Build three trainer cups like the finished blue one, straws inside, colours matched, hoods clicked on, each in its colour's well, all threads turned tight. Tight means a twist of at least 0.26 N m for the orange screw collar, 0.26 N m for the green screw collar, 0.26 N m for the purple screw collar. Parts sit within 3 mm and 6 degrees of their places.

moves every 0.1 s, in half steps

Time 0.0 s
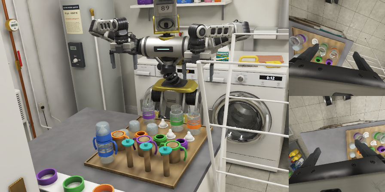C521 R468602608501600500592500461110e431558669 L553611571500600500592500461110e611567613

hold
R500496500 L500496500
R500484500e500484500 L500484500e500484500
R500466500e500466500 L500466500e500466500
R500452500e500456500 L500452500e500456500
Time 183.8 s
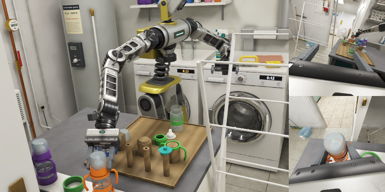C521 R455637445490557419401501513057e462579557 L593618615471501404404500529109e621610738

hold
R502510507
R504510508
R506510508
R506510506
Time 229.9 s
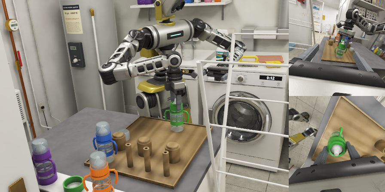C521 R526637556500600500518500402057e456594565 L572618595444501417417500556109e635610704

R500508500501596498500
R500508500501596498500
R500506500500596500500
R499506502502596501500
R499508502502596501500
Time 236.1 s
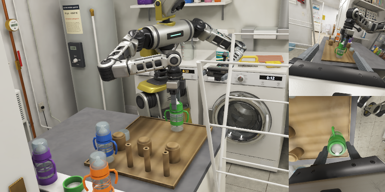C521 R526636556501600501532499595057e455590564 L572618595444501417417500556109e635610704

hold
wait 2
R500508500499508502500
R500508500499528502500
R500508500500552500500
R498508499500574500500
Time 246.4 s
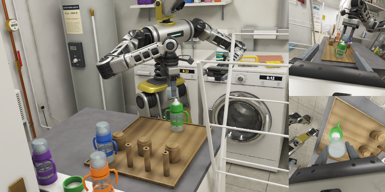C521 R524620556500600500520500402053e454587564 L572618595444501417417500556109e635610704

R529502507501484498500e524494489
R510502503501494498500
hold
hold
hold
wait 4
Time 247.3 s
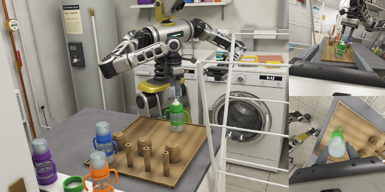C521 R526620557501600500524499403053e457587562 L572618595444501417417500556109e635610704

R501522498e495500503
R501542496502500501500e491498503
R499542497e492500504
R498530499e497504503
R499524502e495502503
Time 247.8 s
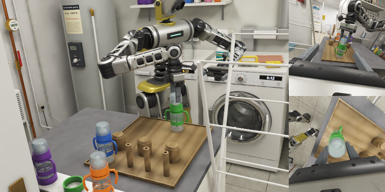C521 R526628556500600500524500403053e456587563 L572618595444501417417500556109e635610704

R502518501e497502501
R501508498e502502501
R500504500
hold
hold
hold
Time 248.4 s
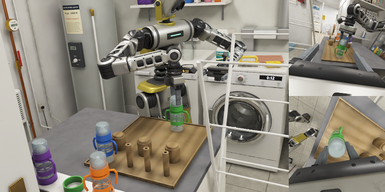C521 R526631556500600500524500403053e455588563 L572618595444501417417500556109e635610704

R500506500
R500510500
R500514500
R500518500
R500522500
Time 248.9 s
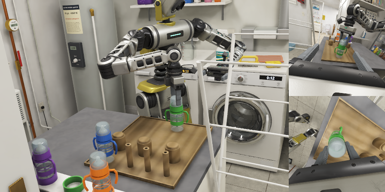C521 R526631556501600500524500403053e455588563 L572618595444501417417500556109e635610704

hold
hold
R501506498
R500510500
hold
R499512502500500500519
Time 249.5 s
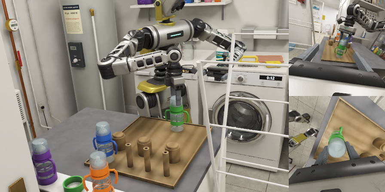C521 R526631556500600500524500403053e455588563 L572618595444501417417500556109e635610704

hold
R500510500
hold
hold
hold
hold
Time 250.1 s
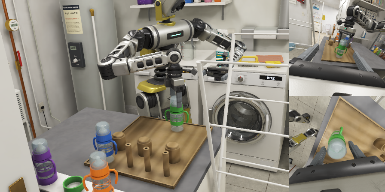C521 R526633556500600501524500403072e455588563 L572618595444501417417500556109e635610704

R500512500
R500524500497500501500
R500528500
R500522500
R500514500
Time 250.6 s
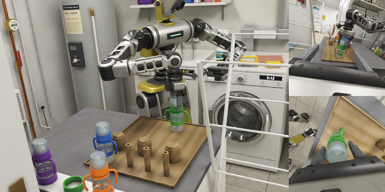C521 R526638556500600499524500403072e455590564 L572618595444501417417500556109e635610704

hold
hold
R500500500500500500460
R500500500500500500460
R500500500500500500460
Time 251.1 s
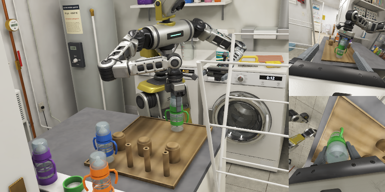C521 R526639556500600500524500403057e455590564 L572618595444501417417500556109e635610704

R500500500500500500490
R500500500500500500490
R500500500500500500490
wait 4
R505480504500498500500
R511458512500492500500
R533444529500480500500
R553442546500466500500
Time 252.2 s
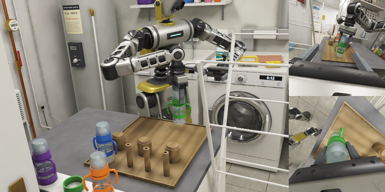C521 R531630561500600500534500406057e459589562 L572618595444501417417500556109e635610704

R568442557500458500500e580472472
R573440562502454501500e586446472
R574438565500454500500e589432477
R572440564500454500500e590430486
R572440564500454500500e589432496
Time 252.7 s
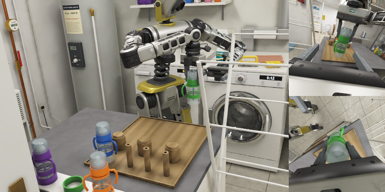C521 R550614578499600499570500429057e481576556 L572618595444501417417500556109e636610704

R574440565503454499500e589434504
R574440565501454498500e588428515
R572442564500454500500e587438523
R568444559500456500500e581442529
R561450552501462498500e568448531
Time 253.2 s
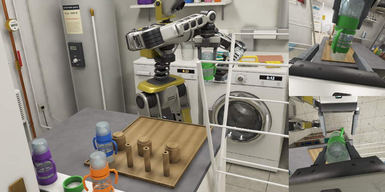C521 R570598594500600500593500464057e505558561 L572618595444501417417500556109e635610704

R544470539501472498500e549466526
R528488525500482500500
R514496510500492500500
R505498504
hold
hold
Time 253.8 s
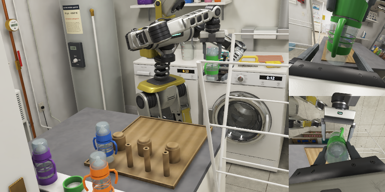C521 R575595599500600500597500475057e513554565 L572618595444501417417500556109e635610704

L500500500500500500460
L500500500500500500460
L500500500500500500460
L500500500500500500460
L500500500500500500460
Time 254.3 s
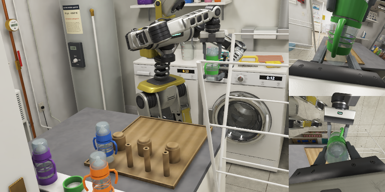C521 R575595599500600500597500475057e513554565 L572618595444501417417500556059e635610704

L500500500500500500490
L500500500500500500490
L500500500500500500490
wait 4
R500500500500516500500
R500500500500534500500
R500500500500552500500
R500498500500566500500
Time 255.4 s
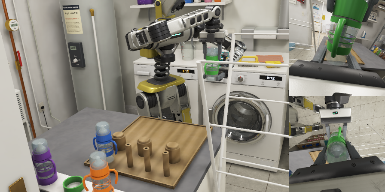C521 R575595599500600500591500459057e513553565 L572618595444501417417500556059e635610704

R500498500501576498500
R500500500501580498500
R500500500501574498500
R500498500501564498500
R500498500501552498500
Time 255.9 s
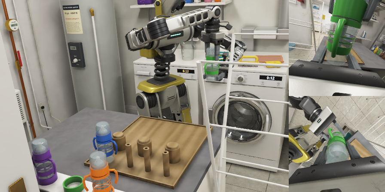C521 R575596599500600500540500408057e512550566 L572618595444501417417500556059e636609704

R500498500501542498500
R500498500501536498500
R502498501501534498500e497488503
R502498501501534498500
R500498500501536498500
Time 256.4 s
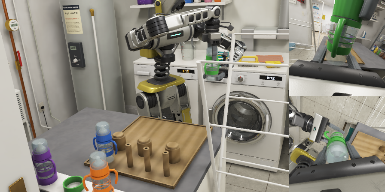C521 R575595599500600500506500400057e511548566 L572618595444501417417500556059e636609704

R500498500501536498500
R500498500500534500500
R502498501500534500500
R500498500501536498500
R501498498501536498500
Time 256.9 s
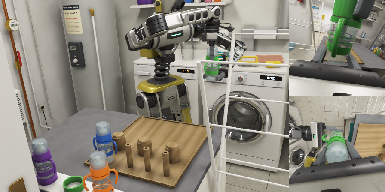C521 R575596599500600500474500403057e511546567 L572618595443501418418500557059e636609704

R501498498501536498500
R503498499500528500500
R500500500501496498500 L500500500500500500500
hold
hold
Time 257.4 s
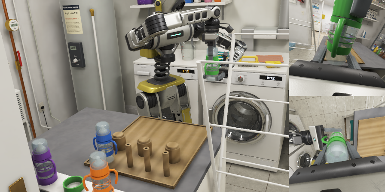C521 R575596599501600501463501407057e510546566 L572618595443502418418500557059e636609704

R499498502
R501498503500494500500
R500498500500496500500
R500500500500504500500
R500500500500514500500
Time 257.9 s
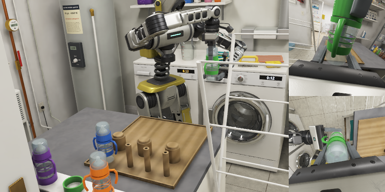C521 R575596599500600500464500407057e511546567 L572618595443501418418500557059e636609704

R500498500500524500500
R500498500501528498500
R500500500501520498500
R501500498500512500500
R503498499500508500500
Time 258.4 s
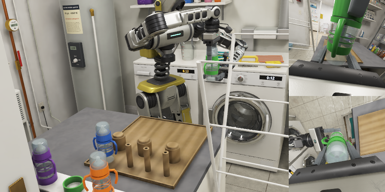C521 R575596599500600500451500413057e510545567 L571618595441502420420500559059e637608703

R500498500500508500500
R500498500
hold
R500500500500502500515
hold
